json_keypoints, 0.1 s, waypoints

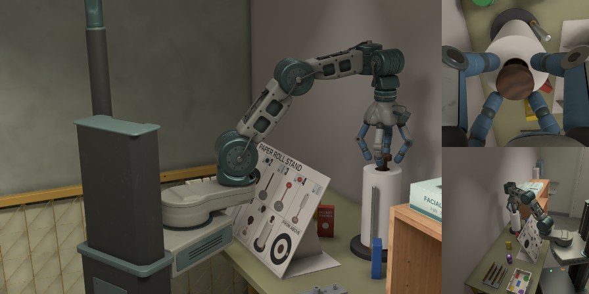R 449 -398 284, 1 0 -100, -22 98 -1, 58, tips 0 -39 157, 39 0 158, 0 39 157, -38 0 157. Base. Camera -1122 -1092 808, 75 60 -28, 62 -78 -3
{"arm": {"points": [447.9, -397.7, 404.3, 457.0, -436.5, 284.5, 440.1, -359.9, 284.1], "thumb": [0.0, -38.9, 156.9], "index": [38.6, 0.0, 157.5], "middle": [0.0, 38.5, 157.2], "ring": [-38.5, 0.0, 156.9]}, "base": [0.0, 0.0, 0.000]}

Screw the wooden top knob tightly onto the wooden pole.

{"arm": {"points": [448.9, -397.0, 406.2, 473.9, -427.7, 286.5, 425.7, -366.8, 286.0], "thumb": [0.0, -39.1, 156.9], "index": [38.2, 0.0, 157.5], "middle": [0.0, 38.0, 157.2], "ring": [-38.4, 0.0, 156.8]}, "base": [0.5, 0.0, -0.001]}
